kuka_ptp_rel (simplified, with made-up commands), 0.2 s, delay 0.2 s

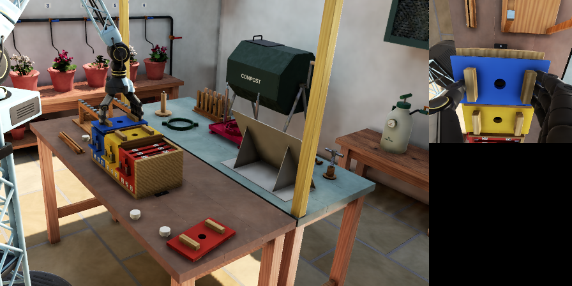R joints 2 39 -24 121 35 27 -16, 568 -205 204, 0 0 -100, 79 -61 0, 134, tips 0 -81 176, 30 76 178, 0 76 178, -30 77 178. Torso joints 617. Base. Camera -967 -970 832, 90 20 -40, 25 -97 7

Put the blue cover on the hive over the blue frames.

PTP_REL {A1 0.41, A2 0.35, A3 0.47, A4 0.09, A5 0.32, A6 -0.54, A7 -0.36}
GRIP(119.2)
